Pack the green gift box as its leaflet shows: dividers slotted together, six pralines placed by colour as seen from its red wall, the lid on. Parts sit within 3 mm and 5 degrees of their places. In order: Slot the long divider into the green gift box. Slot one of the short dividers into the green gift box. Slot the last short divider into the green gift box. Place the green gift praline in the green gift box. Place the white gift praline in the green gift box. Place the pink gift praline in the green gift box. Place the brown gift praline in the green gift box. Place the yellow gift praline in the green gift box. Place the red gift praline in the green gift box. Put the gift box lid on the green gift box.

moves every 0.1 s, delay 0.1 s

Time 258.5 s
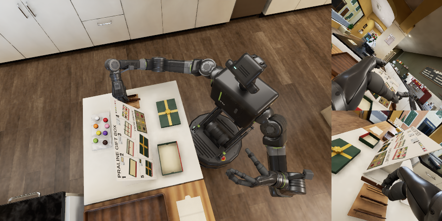C565 R431748392508599492509492401000t516539624i524552625m507552625r490543556l478542551e481738448 L563679283432495573570525567096t515512623i521394624m504394625r487393622l472396602e637764266

R503447524500517513500
R505444522499517512500e510478528
R507442518498517511500
R511440512498518509500
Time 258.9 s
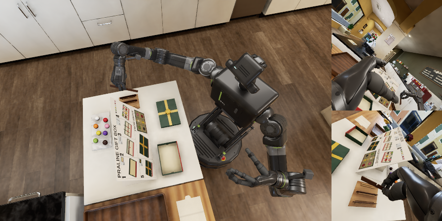C565 R431728401490599492488491401000t516539624i524552625m507552625r490543556l478542551e485732459 L563679283432495573570525567096t515512623i521394624m504394625r487393622l472396602e637764266

R515441504497518506500
R521445491496517503500
R526453477495516501500
R531464463495517499500
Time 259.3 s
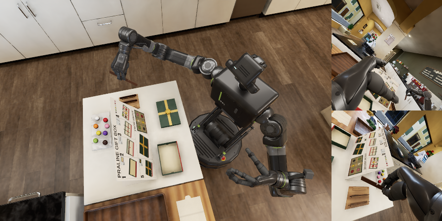C565 R436707401481598491467485407000t516539624i524552625m507552625r490543556l478542551e485725461 L563679284432495573570525567096t515512623i521394624m504394625r487393622l472396602e637764265

R532476455494517498500
R532487450494515497500e490490480
R532493448494513497500e490490479
R532498448494512496500
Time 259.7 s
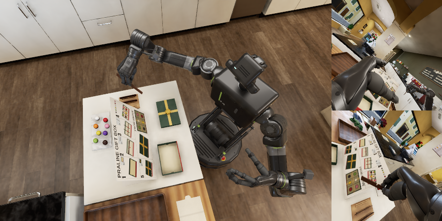C565 R448699384481598488448480417000t516539624i524552625m507552625r490543556l478542551e480721453 L563679283432494573570525567096t515512623i521394624m504394625r487393622l472396602e637764266

R532503447494511496500e489493472
R531507447494511496500e490493470
R531509449494511496500e491493469
R532513449494511496500e492490468
